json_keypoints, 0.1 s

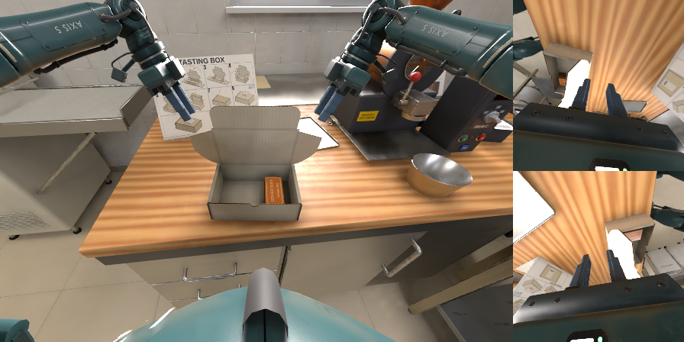R 584 -153 216, -4 37 -93, -100 -4 3, 30. L 573 195 219, -1 -36 -93, 100 2 -2, 30. Base. Head 2 42. Camera 112 3 440, 74 2 -68, 3 -100 0
{"right": {"points": [588.8, -197.6, 327.6, 609.1, -152.1, 215.6, 559.2, -154.1, 216.9]}, "left": {"points": [574.2, 238.9, 330.8, 597.9, 195.8, 218.6, 547.9, 194.8, 219.5]}, "base": [0.0, 0.0, 0.000], "head": [0.031, 0.742]}

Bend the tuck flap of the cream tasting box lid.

{"right": {"points": [580.8, -205.2, 337.9, 601.9, -153.9, 229.0, 555.9, -155.8, 229.0]}, "left": {"points": [564.3, 242.4, 329.3, 592.6, 199.0, 217.5, 536.6, 200.8, 216.7]}, "base": [0.0, -0.2, 0.000]}
